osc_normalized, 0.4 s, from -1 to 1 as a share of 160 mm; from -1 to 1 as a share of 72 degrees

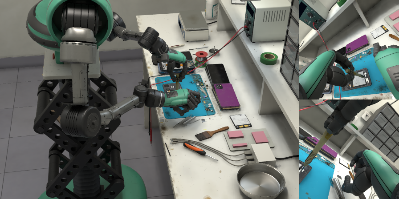R 399 -94 815, 62 1 -79, 79 2 62, 16, tips 17 25 106, 17 68 107, 6 44 74, -10 41 66, -21 39 60. L 352 4 894, 2 7 -100, -96 -26 -4, 5, tips 15 -38 124, 24 -57 125, 6 -58 125, -11 -43 56, -22 -42 51. Base. Camera 75 -1509 1888, 9 81 -58, 99 -12 -1

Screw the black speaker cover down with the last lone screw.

[0.000, 0.000, 0.000, 0.000, 0.000, 0.000, 0.67, 0.000, 0.000, 0.000, 0.000, 0.000, 0.000, 0.000, 0.000, 0.000, 0.000, 0.000, 0.000, 0.000, 0.000, 0.000, 0.001, 0.005, -0.008, 0.000, 0.000, 0.000, 1.00, 0.000, 0.000, 0.000, 0.000, 0.000, 0.000, 0.000, 0.000, 0.000, 0.000, 0.000, 0.000, 0.000, 0.000, 0.000, 0.000, 0.000, 0.000]
